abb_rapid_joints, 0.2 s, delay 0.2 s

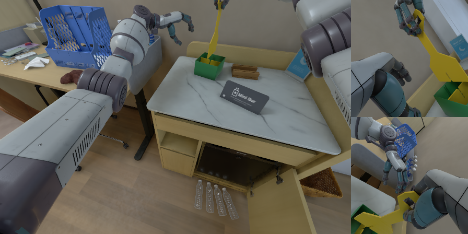R joints 122 17 -44 40 73 -81 -49, 1028 -163 1233, 27 -6 -96, 46 88 8, 0, tips 23 46 153, 33 64 154, 5 65 154. L joints 103 5 -17 35 83 -61 -63, 1077 -6 1087, 32 -56 -76, -38 66 -65, 70, tips 21 -12 153, 30 -103 154, 6 -103 155. Torso joints 398. Base. Head 3 49. Camera 228 4 1346, 66 3 -75, 5 -100 0
T_ROB_R: MoveAbsJ [122.4,17.0,-43.8,40.2,73.3,-81.3,-49.3], vmax, fine, tool0;
T_ROB_R: g_MoveTo 0.0;
T_ROB_R: Set_thumb [22.8,46.5,152.6];
T_ROB_R: Set_index [33.1,64.2,153.7];
T_ROB_R: Set_middle [5.1,65.4,154.1];
T_ROB_L: MoveAbsJ [103.1,4.6,-17.0,34.8,83.2,-60.7,-62.9], vmax, fine, tool0;
T_ROB_L: g_MoveTo 70.4;
T_ROB_L: Set_thumb [21.3,-12.4,153.5];
T_ROB_L: Set_index [30.1,-103.1,154.5];
T_ROB_L: Set_middle [5.8,-103.3,154.6];
Set_torso [398.4];
Set_base [0.0,0.0,0.0];
Set_head [3.0,48.7];

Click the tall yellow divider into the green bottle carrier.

T_ROB_R: MoveAbsJ [122.5,16.8,-43.7,39.7,73.4,-81.3,-49.3], vmax, fine, tool0;
T_ROB_R: Set_thumb [24.7,73.4,141.4];
T_ROB_R: Set_index [29.1,46.2,145.6];
T_ROB_R: Set_middle [7.1,54.4,149.1];
T_ROB_L: MoveAbsJ [103.1,4.5,-17.0,34.7,83.2,-60.7,-63.0], vmax, fine, tool0;
T_ROB_L: g_MoveTo 70.3;
T_ROB_L: Set_thumb [21.4,-11.9,153.2];
T_ROB_L: Set_index [29.6,-103.8,154.5];
T_ROB_L: Set_middle [5.6,-104.0,154.7];
Set_base [0.1,0.1,0.0];
